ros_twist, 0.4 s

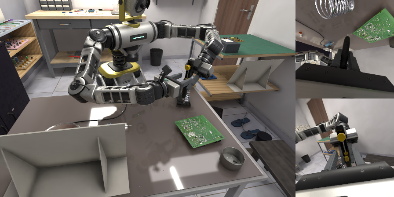R 501 -59 926, 0 100 0, 100 0 0, 44. L 502 -38 882, 0 -74 -67, 100 0 0, 21. Base. Camera 869 -575 1242, -62 54 -57, 64 77 3

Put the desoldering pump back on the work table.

right_twist: {linear: {x: -0.002, y: 0.036, z: 0.001}, angular: {x: 0.00, y: 0.00, z: 0.00}}
right_gripper: {position: 0.044}
left_twist: {linear: {x: 0.000, y: 0.000, z: 0.000}, angular: {x: 0.00, y: 0.00, z: 0.00}}
left_gripper: {position: 0.000}
cmd_vel: {linear: {x: 0.000, y: 0.000}, angular: {z: 0.000}}
